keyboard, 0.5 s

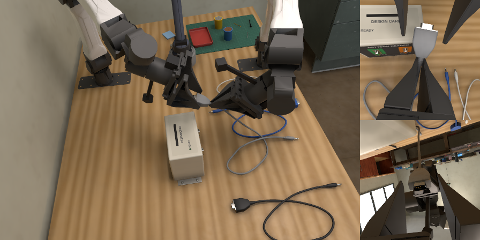R -14 544 537, 88 45 -12, 15 -2 99, 54. L 29 560 531, -70 71 9, 14 1 99, 8. Camera 709, -8 76 65, 99 10 0

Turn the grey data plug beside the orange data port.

R> d2 f1 s2 L> x8
